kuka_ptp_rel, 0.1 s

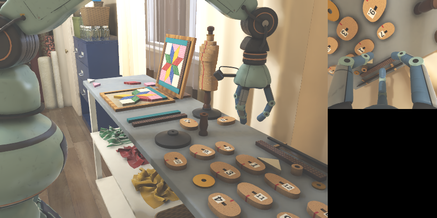R joints 22 44 75 5 54 -50, 552 -227 121, 1 2 -100, 91 42 2, 46, tips 0 -31 146, 27 16 147, -27 16 147. Torso joints 286. Base. Camera 29 -767 394, 41 85 -33, 90 -43 -1

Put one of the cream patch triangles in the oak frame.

PTP_REL {A1 1.15, A2 3.27, A3 -3.92, A4 0.10, A5 0.89, A6 -1.83}
GRIP(46.5)
